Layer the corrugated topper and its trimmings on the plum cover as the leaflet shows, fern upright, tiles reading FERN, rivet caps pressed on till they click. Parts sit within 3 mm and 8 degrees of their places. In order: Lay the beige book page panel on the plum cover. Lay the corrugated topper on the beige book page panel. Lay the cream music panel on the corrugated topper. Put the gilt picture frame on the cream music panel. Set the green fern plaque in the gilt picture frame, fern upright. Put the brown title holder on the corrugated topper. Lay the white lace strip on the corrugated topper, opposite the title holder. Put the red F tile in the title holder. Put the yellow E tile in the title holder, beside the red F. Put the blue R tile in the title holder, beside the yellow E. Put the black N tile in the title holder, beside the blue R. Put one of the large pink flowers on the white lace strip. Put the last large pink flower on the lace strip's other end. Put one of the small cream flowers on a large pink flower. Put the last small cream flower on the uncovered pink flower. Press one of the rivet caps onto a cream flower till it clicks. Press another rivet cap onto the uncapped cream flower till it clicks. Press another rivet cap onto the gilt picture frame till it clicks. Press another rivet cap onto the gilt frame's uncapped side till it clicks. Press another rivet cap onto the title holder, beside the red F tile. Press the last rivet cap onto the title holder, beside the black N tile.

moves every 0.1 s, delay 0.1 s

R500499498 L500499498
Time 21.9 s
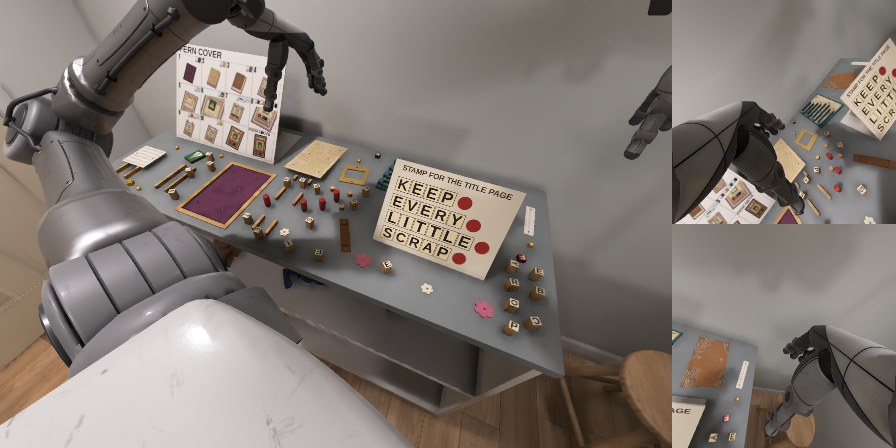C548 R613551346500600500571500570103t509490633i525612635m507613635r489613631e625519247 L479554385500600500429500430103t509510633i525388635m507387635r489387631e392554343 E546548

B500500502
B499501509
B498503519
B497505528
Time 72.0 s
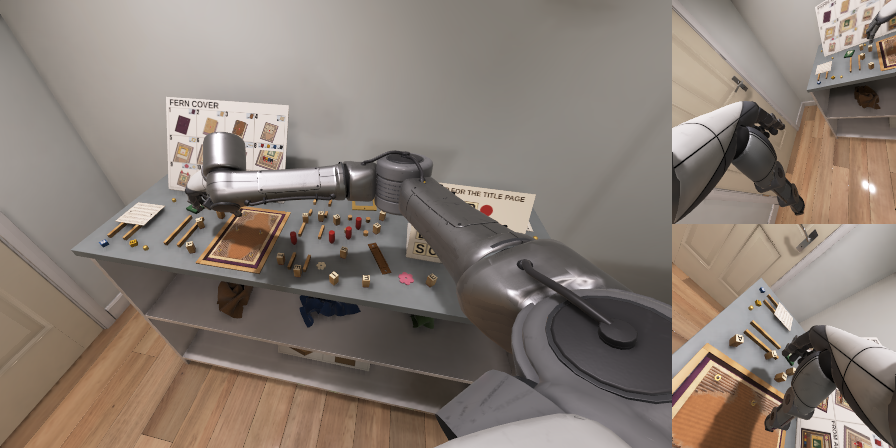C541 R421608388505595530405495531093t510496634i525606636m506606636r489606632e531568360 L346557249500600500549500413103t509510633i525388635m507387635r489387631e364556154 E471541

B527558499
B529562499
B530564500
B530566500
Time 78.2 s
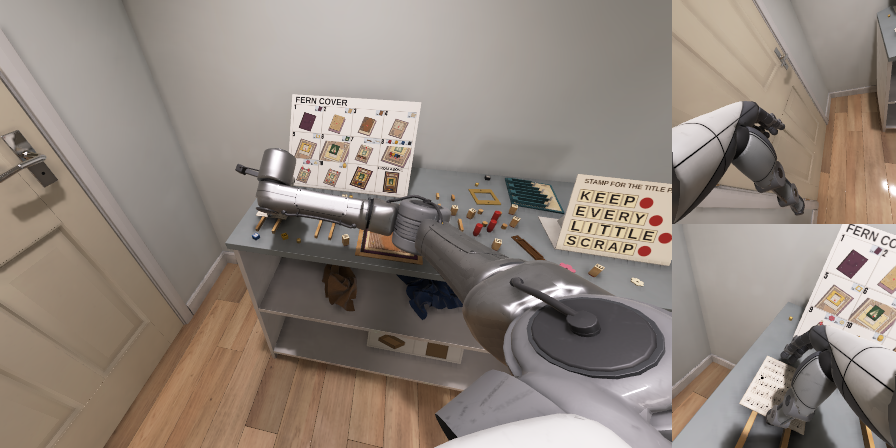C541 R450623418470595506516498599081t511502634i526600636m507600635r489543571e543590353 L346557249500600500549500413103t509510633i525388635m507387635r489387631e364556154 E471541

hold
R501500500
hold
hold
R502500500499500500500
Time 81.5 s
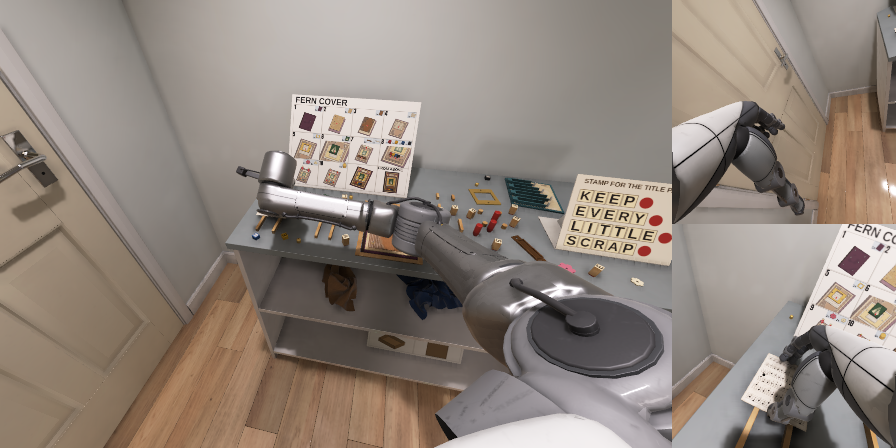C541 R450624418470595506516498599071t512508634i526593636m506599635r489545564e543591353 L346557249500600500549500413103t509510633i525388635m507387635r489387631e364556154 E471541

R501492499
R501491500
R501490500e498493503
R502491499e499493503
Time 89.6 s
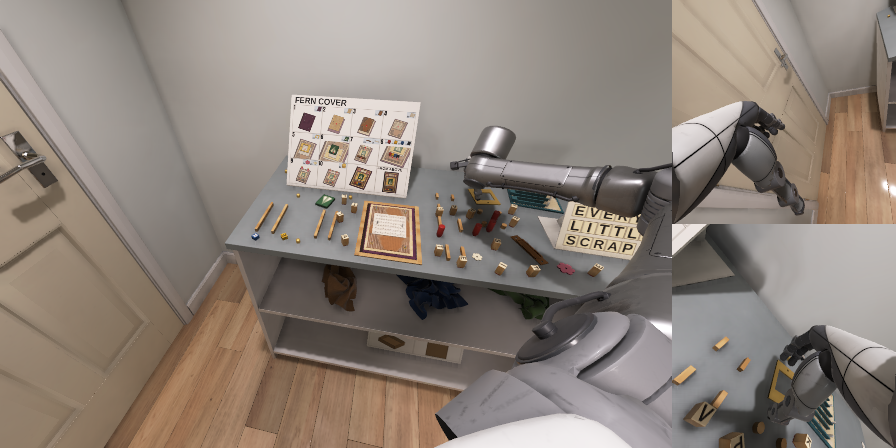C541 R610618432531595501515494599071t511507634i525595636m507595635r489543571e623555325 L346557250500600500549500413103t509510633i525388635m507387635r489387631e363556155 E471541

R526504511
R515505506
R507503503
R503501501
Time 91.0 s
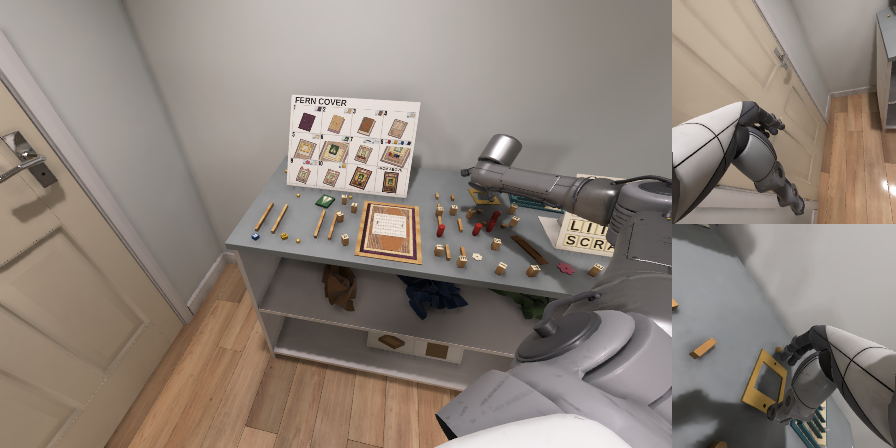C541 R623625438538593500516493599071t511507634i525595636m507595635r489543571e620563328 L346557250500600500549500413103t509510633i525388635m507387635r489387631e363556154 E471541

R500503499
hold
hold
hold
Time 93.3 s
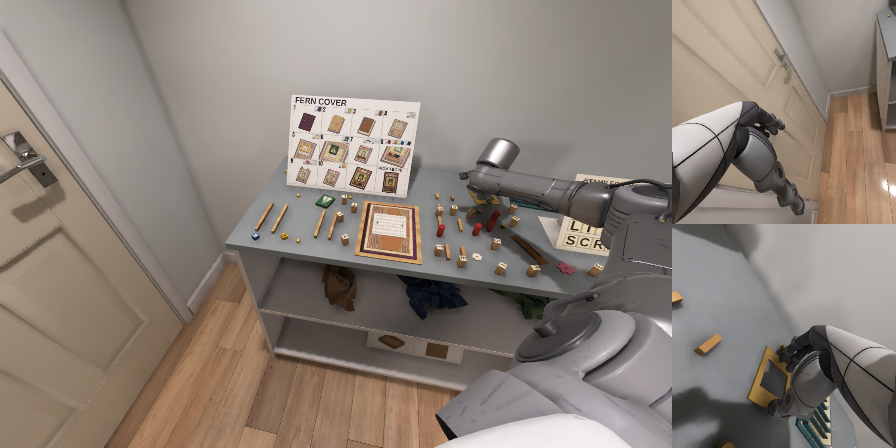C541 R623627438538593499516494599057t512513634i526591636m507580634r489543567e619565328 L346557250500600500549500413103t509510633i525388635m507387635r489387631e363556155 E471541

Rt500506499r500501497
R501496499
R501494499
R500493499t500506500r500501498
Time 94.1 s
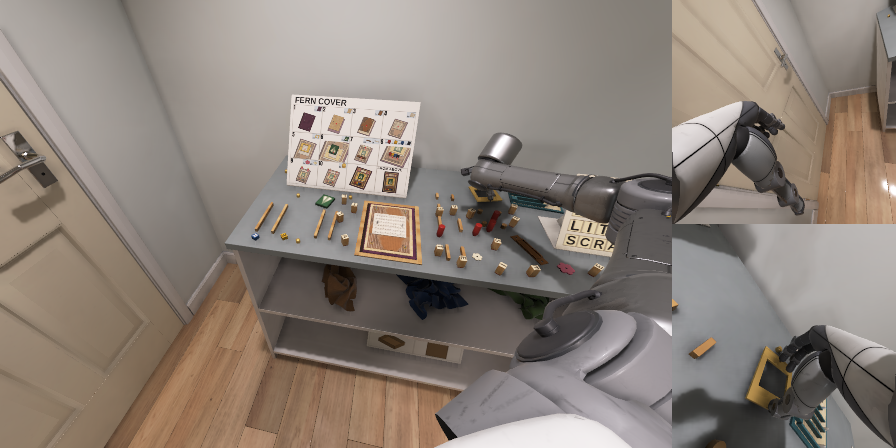C541 R623623438538593499516495599056t512513634i526592636m507580634r489545562e620562328 L346556249500600500549500413103t509510633i525388635m507387635r489387631e363556154 E471541

hold
hold
hold
R496488497
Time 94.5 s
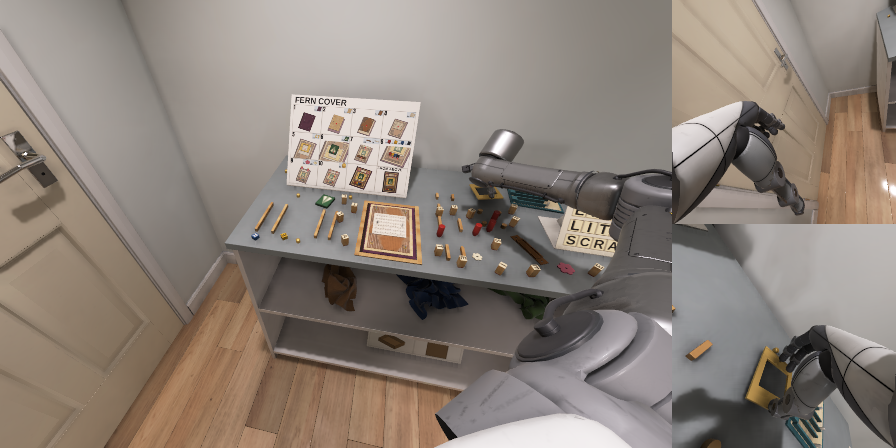C541 R623622438538593499516495599056t512513634i526592636m507580634r489545562e620560328 L346556249500600500549500413103t509510633i525388635m507387635r489387631e363556155 E471541

R488478493500499500500
R471479485500492501500
R454487477500484501500
R445494472500476501500
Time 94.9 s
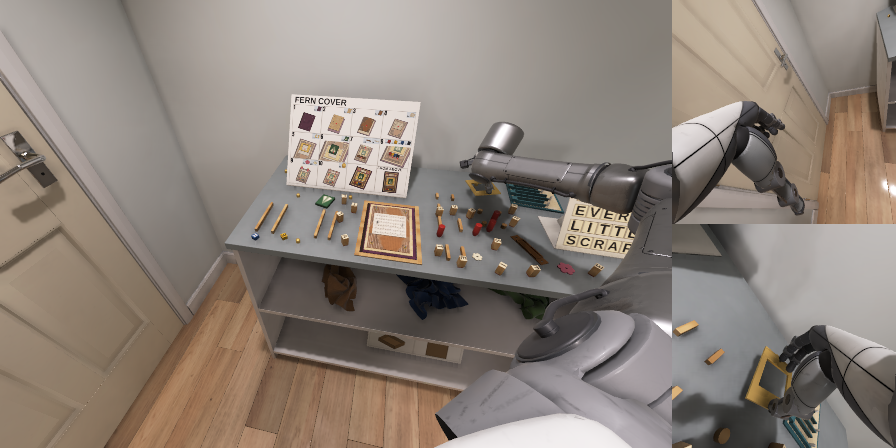C541 R615616434537593502508494599056t512513634i526592636m507580634r489545562e622555326 L346556249500600500549500413103t509510633i525388635m507387635r489387631e363556154 E471541

R441498470499470502500
R442500470499467503500
R443499471499465503500
R445500471498464503500
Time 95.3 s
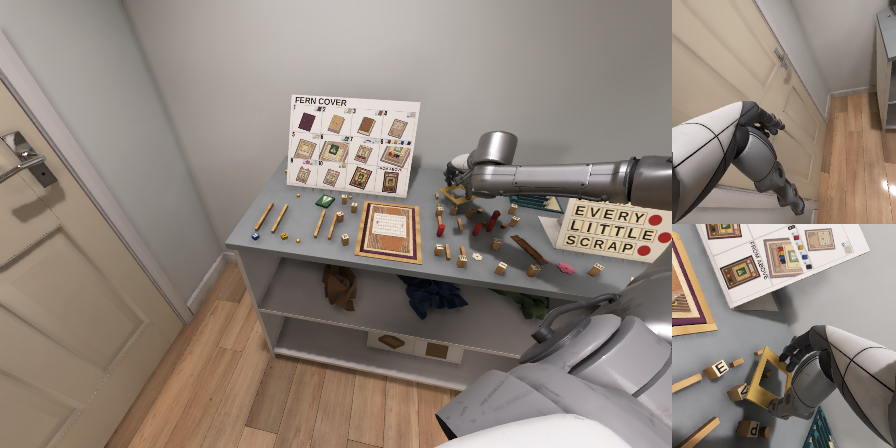C541 R591615423532593517466494594056t512513634i526592636m507580634r489545562e627544319 L346556250500600500549500413103t509510633i525388635m507387635r489387631e363556155 E471541

R446500472498464503500
R445499472498464503500
R444499472498465503500
R442499472498467503500
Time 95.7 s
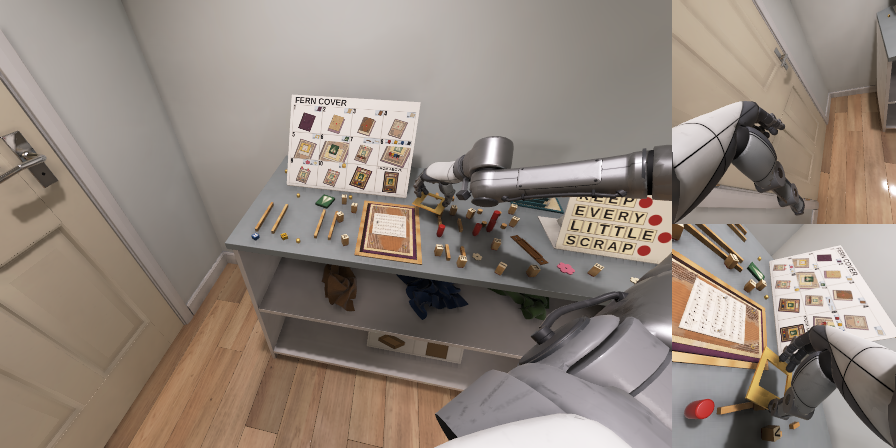C541 R567615412518594528424495565056t512513634i526592636m507580634r489545562e627536317 L346556250500600500549500413103t509510633i525388635m507387635r489387631e363556155 E471541

R442500472498471502500
R448501475499479502500
R458504479499487502500
R473508486499494501500
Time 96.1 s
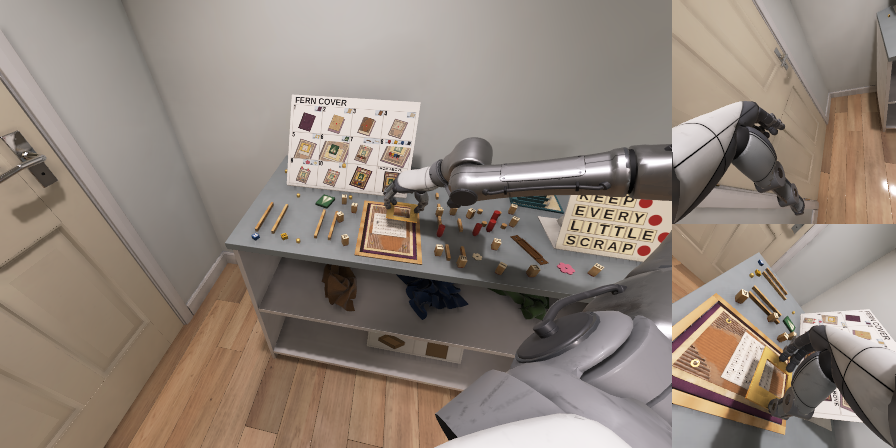C541 R545615402505595531406494535056t512513634i526592636m507580634r489545562e626539321 L346556250500600500549500413103t509510633i525388635m507387635r489387631e363556155 E471541

R486510493
R495508497
R499504499
R500501499500499501500
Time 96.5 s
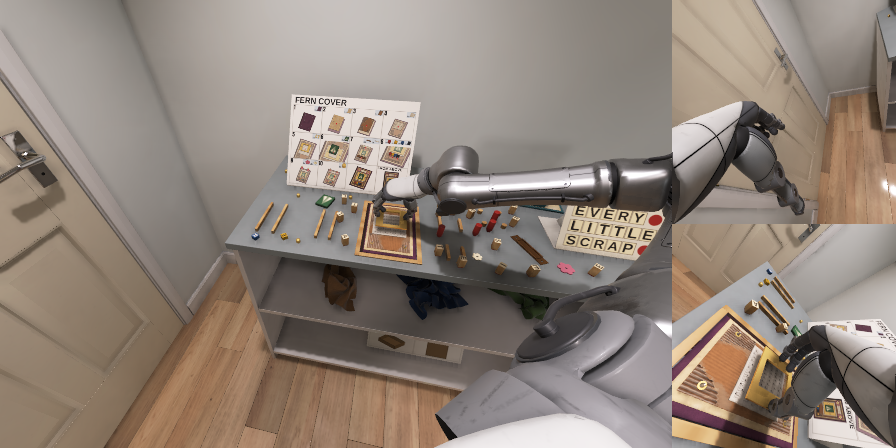C541 R539619399504595530405494532056t512514634i526592636m507580634r489545562e625545323 L346556250500600500549500413103t509510633i525388635m507387635r489387631e363556155 E471541

hold
R500499499500500500500
hold
hold
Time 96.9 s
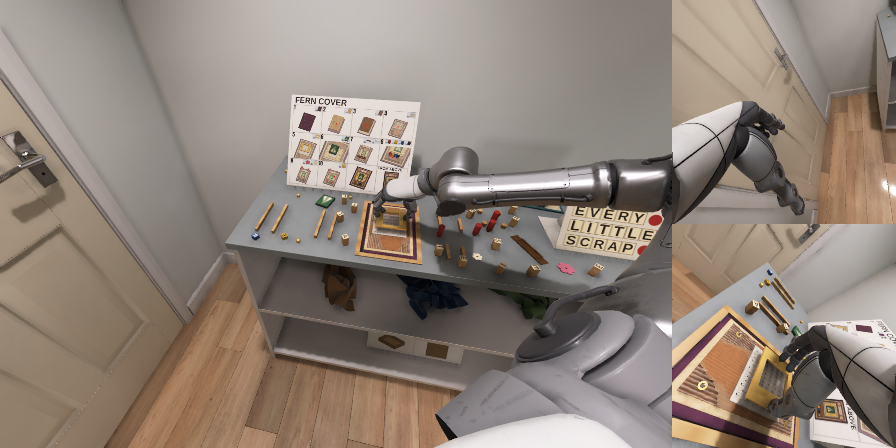C541 R539619399504595530405494531056t512514634i526592636m507580634r489545562e625546323 L346556250500600500549500413103t509510633i525388635m507387635r489387631e363556155 E471541

hold
R500502499
R500506499499500500500
R501506499
R501503500
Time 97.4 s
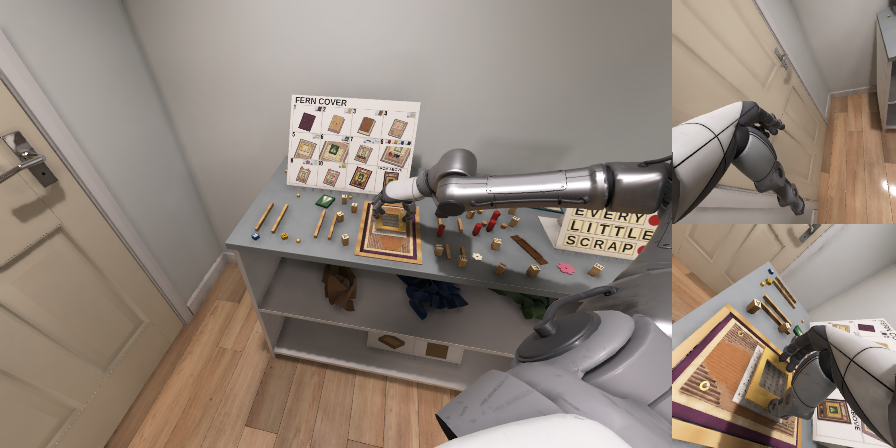C541 R539621399504596529405494531056t512514634i526592636m507580634r489545562e624547324 L346556250500600500549500413103t509510633i525388635m507387635r489387631e363556155 E471541

R501502499
R500502499
hold
hold
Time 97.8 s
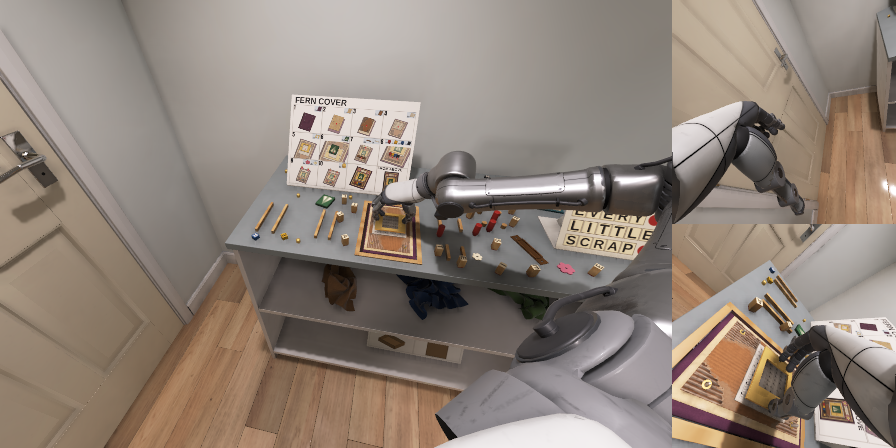C541 R539623399504596529405494531056t512514634i526592636m507580634r489545562e624548324 L346556250500600500549500413103t509510633i525388635m507387635r489387631e363556155 E471541

hold
R501500499t500505500m500501501r500500501
Rt500501500i499498500m500506501r500499504
Rt499496500i500501500m500511501r500498507
Rt499495500i500502500m500512500r500498507
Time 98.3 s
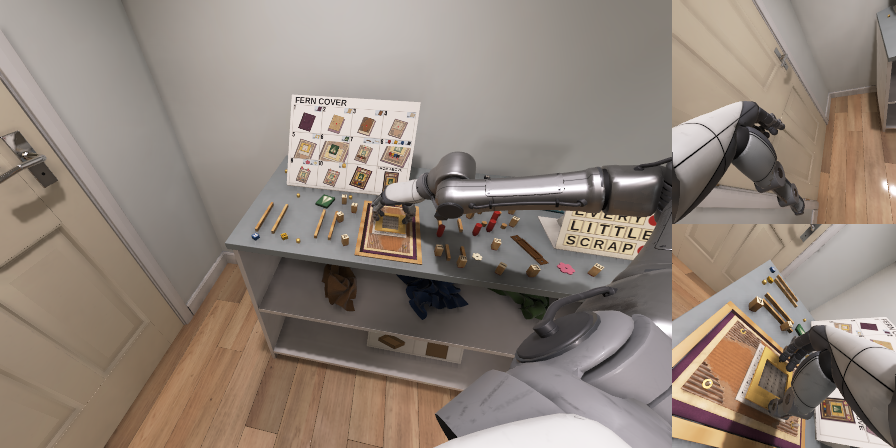C541 R539623399504596529405494531058t512513634i526592636m507584635r489544564e624548324 L346556250500600500549500413103t509510633i525388635m507387635r489387631e363556155 E471541

Rt499495500r500499506
Rr500500503
R500497499
R500495499
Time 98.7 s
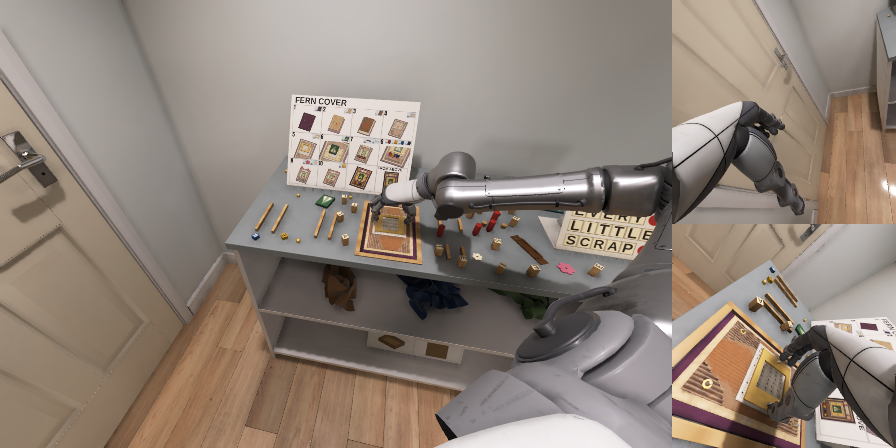C541 R539623399504596529405494531069t512508634i526594636m507594635r489543571e624548324 L346556250500600500549500413103t509510633i525388635m507387635r489387631e363556155 E471541

R500492499
R501489499
R501485499
R501480499
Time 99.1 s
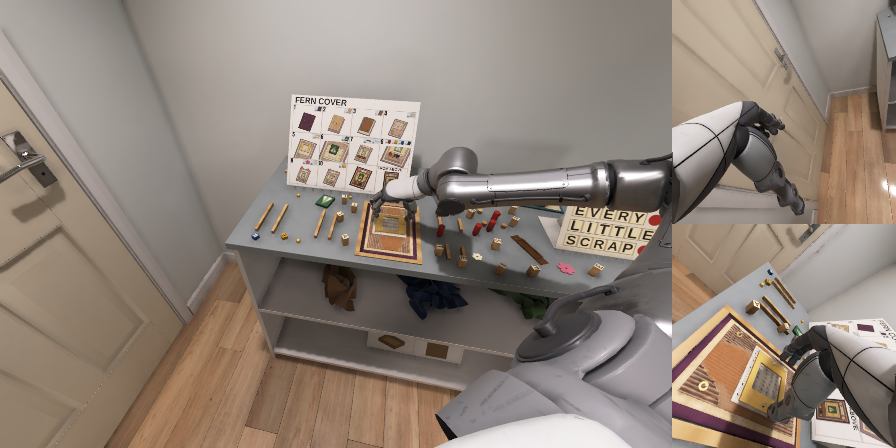C541 R539619399504596529405494531069t512508634i526594636m507594635r489543571e624546323 L346556250500600500549500413103t509510633i525388635m507387635r489387631e363556155 E471541

R500473499
R500464499
R500461499
R501463499
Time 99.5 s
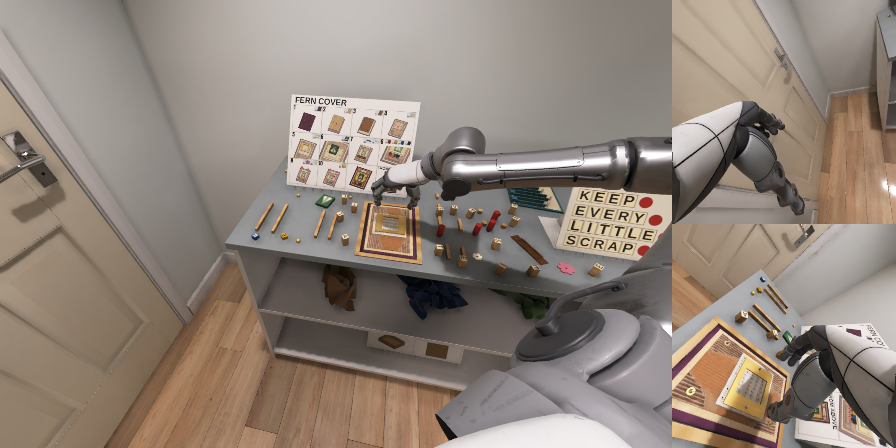C541 R539607399504595530405494531069t512508634i526594636m507594635r489543571e624538322 L346556250500600500549500413103t509510633i525388635m507387635r489387631e363556155 E471541

R501474499
R500487499
R500497499
hold
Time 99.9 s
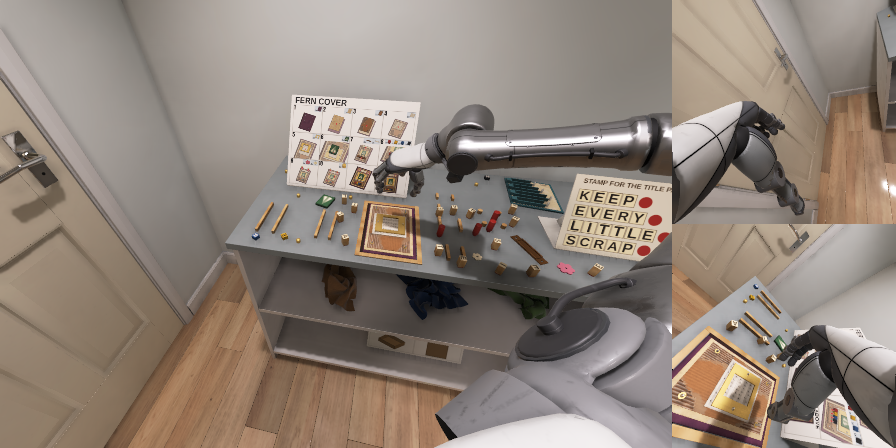C541 R539598399504596529405494531069t512508634i526594636m507594635r489543571e624531320 L346556250500600500549500413103t509510633i525388635m507387635r489387631e363556155 E471541

hold
R501500500500501500500
R500500503498503500500
R498501509496508500500e496511510
R496503515493514501500e492517516
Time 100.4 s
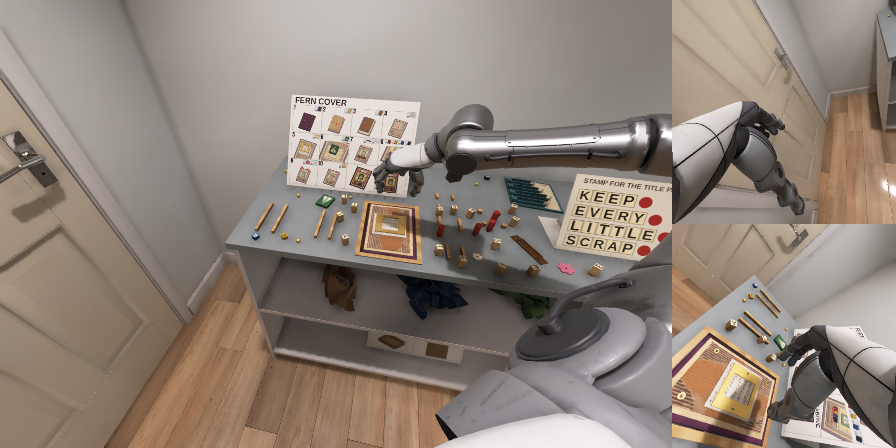C541 R539599400504596528406495533069t512508634i526594636m507594635r489543571e624533321 L346556250500600500549500413103t509510633i525388635m507387635r489387631e363556155 E471541

R493504522491519502500
R488504527489525502500
R482501530488530501500e471534536
R474499532488535501500e461531541
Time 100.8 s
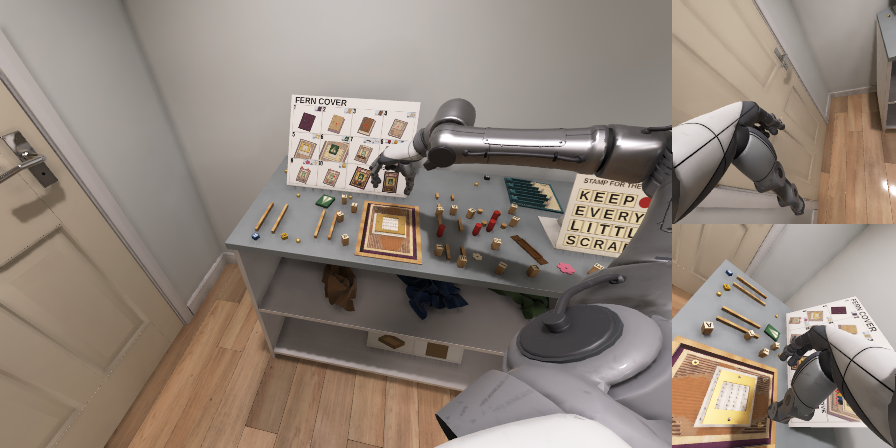C541 R536601408508599513418499557069t512508634i526594636m507594635r489543571e619543330 L346556250500600500549500413103t509510633i525388635m507387635r489387631e363556155 E471541

R466494533490538501500
R460489531493541501500
R455481527497543500500
R452474522500542499500
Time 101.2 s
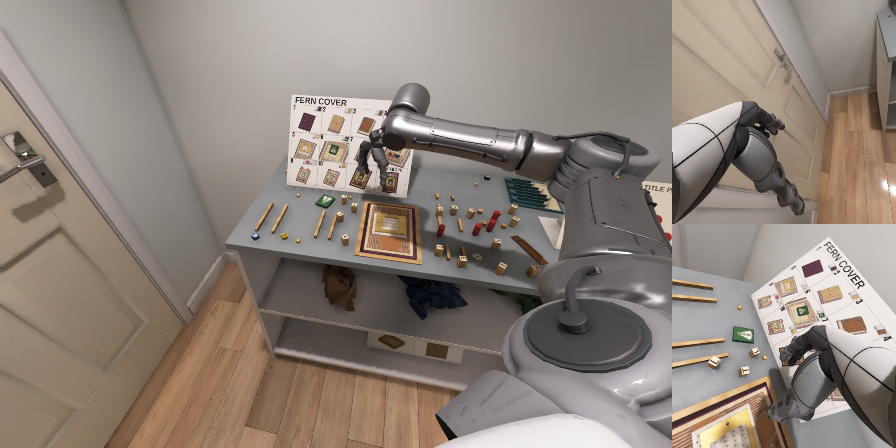C541 R523599420507599492458510590069t512508634i526594636m507594635r489543571e600554346 L346557249500600500549500413103t509510633i525388635m507387635r489387631e363556154 E471541

R451468516503540499500
R454465510507537499500e431493525
R460465505509533499500e439490517
R468467501509527500500e448489512
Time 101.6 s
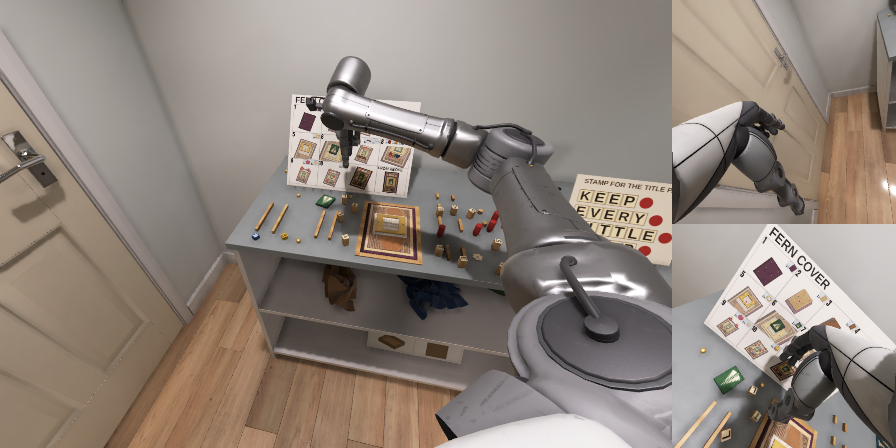C541 R503588428502600491515508598069t512508634i526594636m507594635r489543571e572555359 L346557249500600500549500413103t509510633i525388635m507387635r489387631e364556154 E471541

R476473498508520500500e459490508
R485482497506513499500
R494491498503506499500
R499497500501502500500
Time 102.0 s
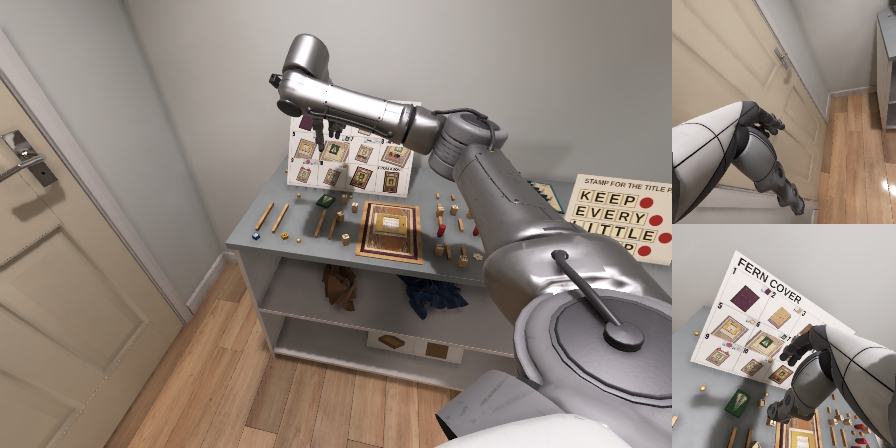C541 R492576428501600502545498590069t512508634i526594636m507594635r489543571e556551362 L346557249500600500549500413103t509510633i525388635m507387635r489387631e364556154 E471541

hold
hold
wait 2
R502499499
R503500499
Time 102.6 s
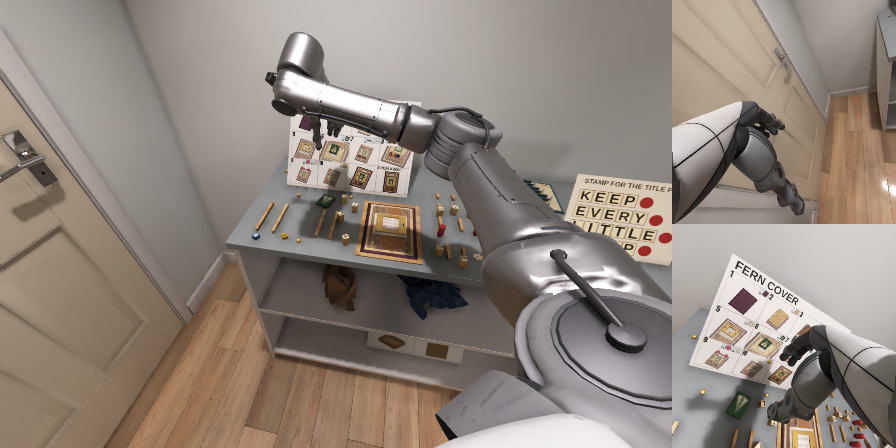C541 R491576428501600502546497589069t512508634i526594636m507594635r489543571e554551362 L346556249500600500549500413103t509510633i525388635m507387635r489387631e364556154 E471541

hold
hold
hold
R502511500t500501500i500499500m500498500
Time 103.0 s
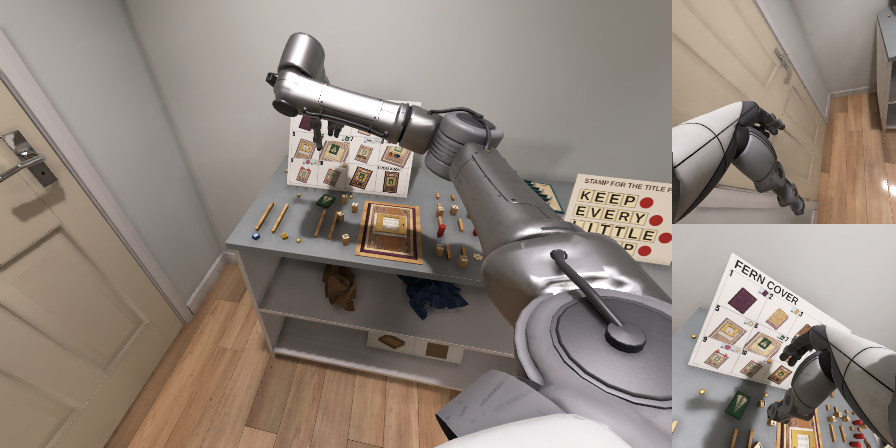C541 R491576428501600502546497589069t512508634i526594636m507594635r489543571e555551362 L346556249500600500549500413103t509510633i525388635m507387635r489387631e364556154 E471541

R502524500t501504500i500495500m500494500
R501540500t501508500i500492500m500491500
R501551500t502509500i500496500m500495500
R501559499t501503500i500495500m500495500e504528496
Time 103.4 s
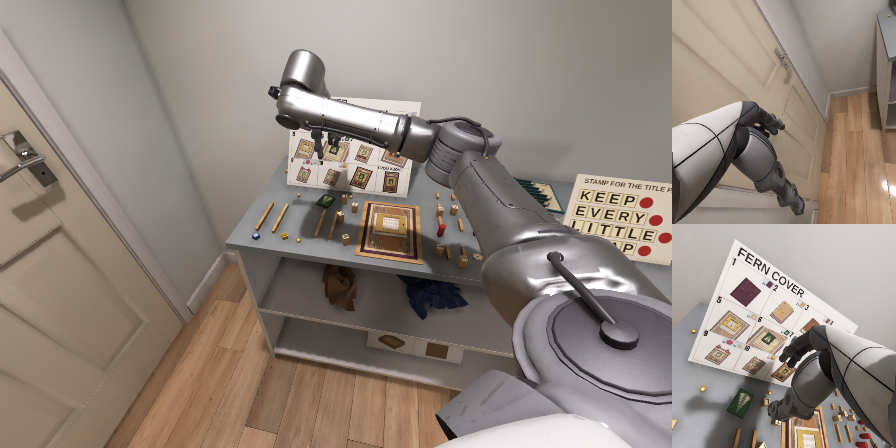C541 R491585428501600502546497589060t512512634i526589636m507588635r489543571e556556362 L346556249500600500549500413103t509510633i525388635m507387635r489387631e364556154 E471541

R501560499t501503500i500496500
R502553499i500498500
R502543499t500507499i500497499m500497499r500500497
R501530499t500501500i500499500m500499500r500501500
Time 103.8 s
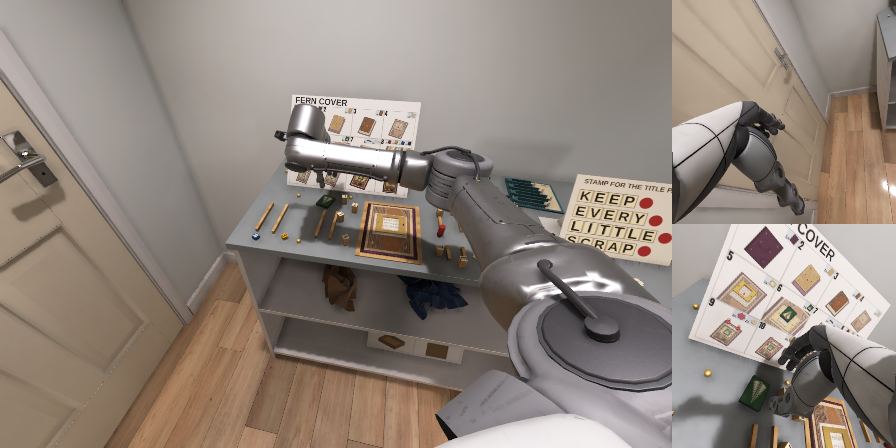C541 R492610428501600502546498589050t513517634i526584636m507584635r489543571e557568360 L346557249500600500549500413103t509510633i525388635m507387635r489387631e364556154 E471541

R501519499r500500501
R502510499m500501500
R501504500m500501500
hold
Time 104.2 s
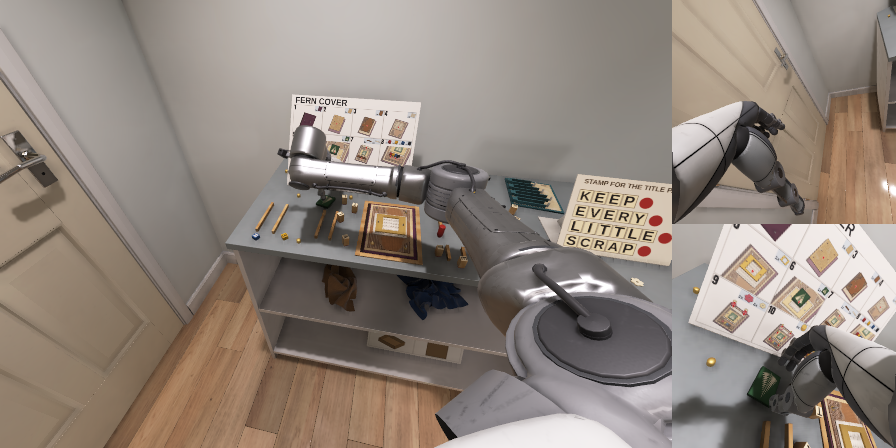C541 R492619428501600502546497589048t513519634i526583636m507583635r489543571e557573359 L346557249500600500549500413103t509510633i525388635m507387635r489387631e364556154 E471541

hold
R501499499
hold
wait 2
R497507501
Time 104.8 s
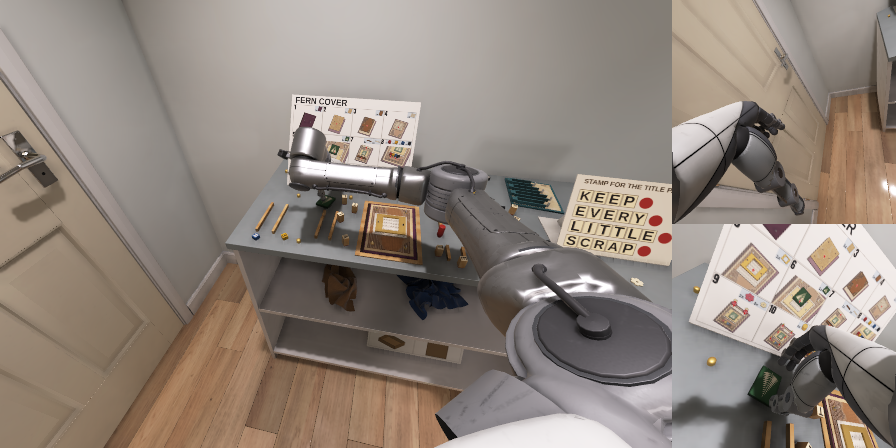C541 R491620428501600502546497589048t513519634i526583636m507583635r489543571e557574359 L346557249500600500549500413103t509510633i525388635m507387635r489387631e364556154 E471541

R494515502
R495516502
R499510501500500501500
R501505500e499500500
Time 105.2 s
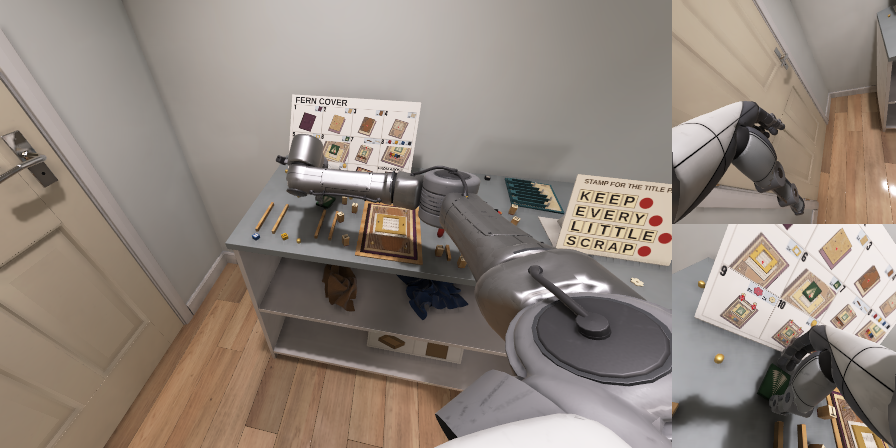C541 R490625429501600502546498589048t513519634i526583636m507583635r489543571e555576359 L346557249500600500549500413103t509510633i525388635m507387635r489387631e364556154 E471541

R502503499
hold
hold
hold
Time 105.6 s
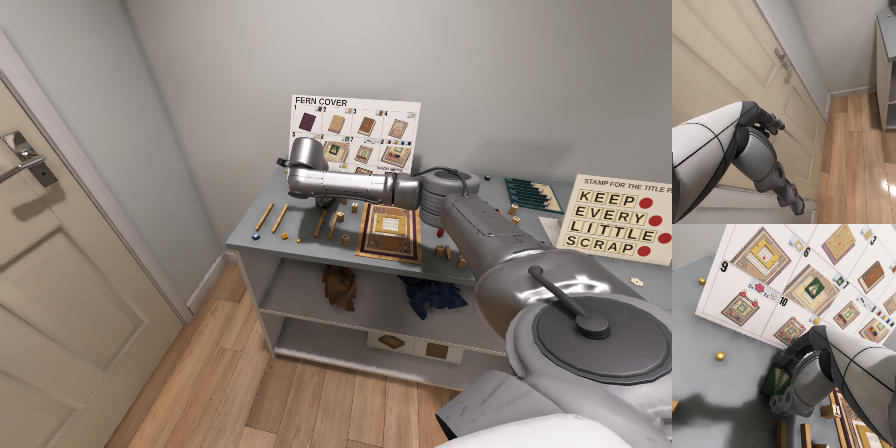C541 R489627429500600502546498589048t513519634i526583636m507583635r489543571e555576359 L346557249500600500549500413103t509510633i525388635m507387635r489387631e364556154 E471541

hold
R501500500
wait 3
R501500499t501504500i500496500m500497500
Rt501505500i500494500m500495500
Rt500501500
Rt500499500i500494500m500495500
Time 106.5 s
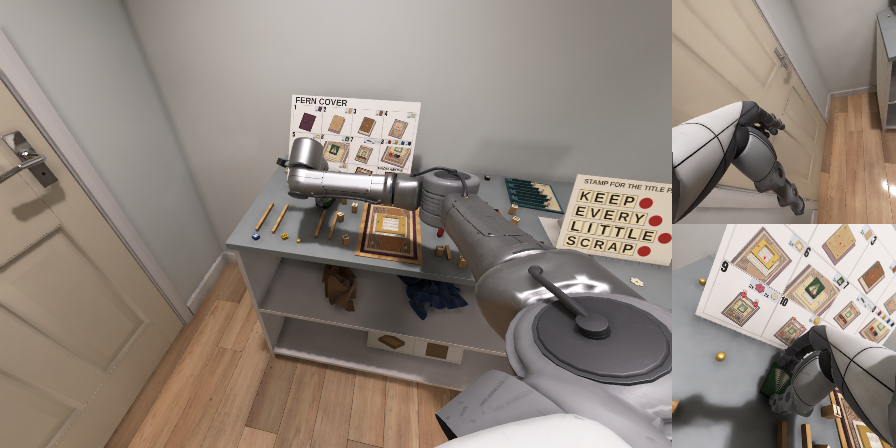C541 R489627429500600502546498589045t514520634i526581636m507582635r489543571e555576359 L346557249500600500549500413103t509510633i525388635m507387635r489387631e364556154 E471541

Rt500503500i500499500m500499500
Rt501508499i499497499m500498499r500501498
Rt501509499r500500497
Rt500507499r500500497
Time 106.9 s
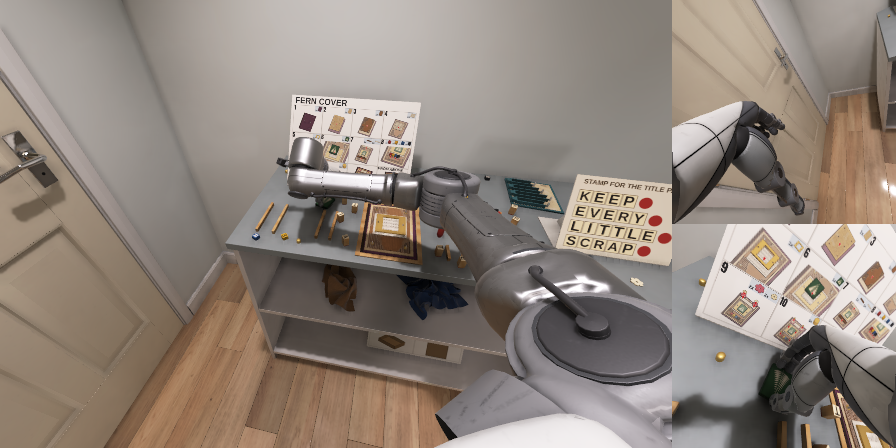C541 R489626429500600502546498589039t514523634i526577635m507580635r489544570e555576359 L346557249500600500549500413103t509510633i525388635m507387635r489387631e364556154 E471541

R501500500t500505499r500500497
R501498500t500505499r500500497
R501495499t500505499r500500497
R502492499t500505499r500500497
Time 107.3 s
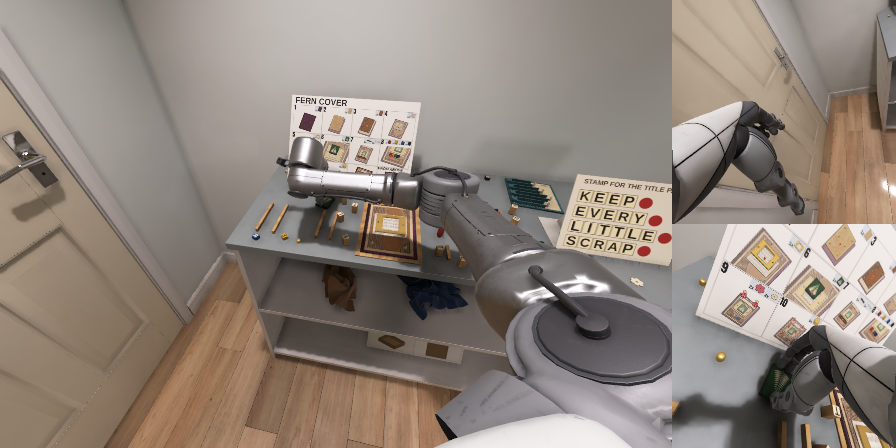C541 R489626429500600502546498589039t514523634i525577635m507580635r489544567e554576359 L346557249500600500549500413103t509510633i525388635m507387635r489387631e364556154 E471541

R502490499
R501488500t500505499r500501498
R501489500
hold
